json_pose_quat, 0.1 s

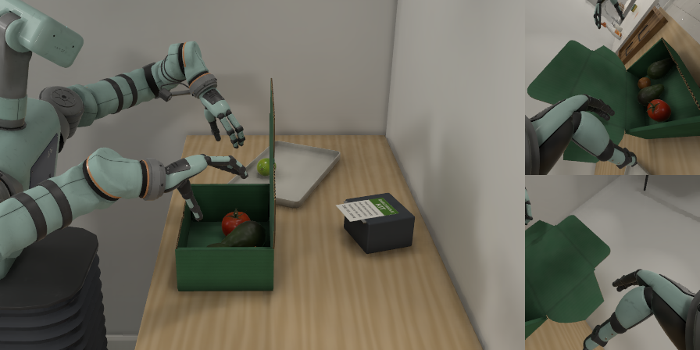R 502 -242 1120, 58 28 -76, 69 33 65, 81, tips 13 -10 103, 18 89 104, 3 90 105. L 496 150 1053, 26 2 -96, -58 80 -15, 66, tips 12 0 105, 17 -78 105, 4 -79 105. Base. Camera 571 -1232 1627, 0 90 -43, 100 0 0
{"right": {"position": [0.502, -0.242, 1.120], "rotation": [0.185, 0.503, 0.793, 0.291], "gripper": 0.081, "thumb": [0.013, -0.010, 0.103], "index": [0.018, 0.089, 0.104], "middle": [0.003, 0.090, 0.105]}, "left": {"position": [0.496, 0.150, 1.053], "rotation": [0.128, -0.316, 0.940, -0.035], "gripper": 0.066, "thumb": [0.012, 0.000, 0.105], "index": [0.017, -0.078, 0.105], "middle": [0.004, -0.079, 0.105]}, "base": [0.000, 0.000, 0.000]}

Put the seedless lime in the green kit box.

{"right": {"rotation": [0.184, 0.503, 0.793, 0.290]}, "left": {"position": [0.513, 0.208, 1.038], "rotation": [0.138, -0.335, 0.931, -0.031], "gripper": 0.067, "index": [0.017, -0.079, 0.105]}}
